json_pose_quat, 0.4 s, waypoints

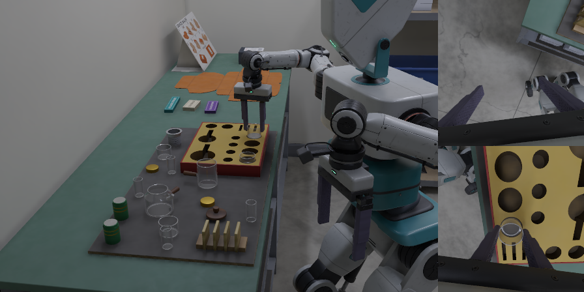R 217 -481 85, -6 -7 -100, 77 -63 0, 52. L 366 369 189, 0 0 -100, 0 -100 0, 128. Base. Camera 863 1138 802, -27 -87 -41, -95 31 -3
{"right": {"position": [0.217, -0.481, 0.085], "rotation": [0.018, 0.903, 0.427, -0.041], "gripper": 0.052}, "left": {"position": [0.366, 0.369, 0.189], "rotation": [0.000, 1.000, 0.000, 0.000], "gripper": 0.128}, "base": [0.000, 0.000, 0.000]}

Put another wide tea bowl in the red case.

{"right": {"position": [0.217, -0.480, 0.066], "rotation": [0.019, 0.903, 0.427, -0.038], "gripper": 0.049}, "left": {"position": [0.365, 0.368, 0.189]}}
